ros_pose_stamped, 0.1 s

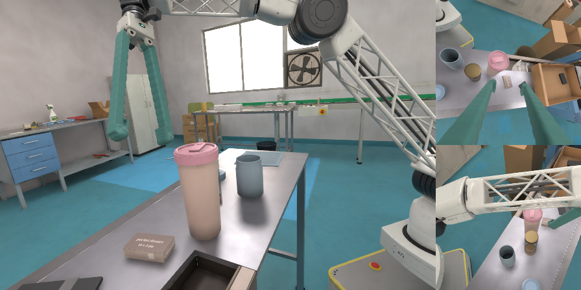R 998 -116 255, 6 44 -90, 76 56 32, 100. Camera 964 439 348, -25 -93 -25, -96 28 -9
pose: {position: {x: 0.9978, y: -0.1155, z: 0.2547}, orientation: {x: -0.418, y: -0.880, z: -0.216, w: 0.068}}
gripper: {position: 0.0996}

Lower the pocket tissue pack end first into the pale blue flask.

pose: {position: {x: 1.0282, y: -0.0898, z: 0.2031}, orientation: {x: -0.374, y: -0.914, z: -0.149, w: 0.045}}
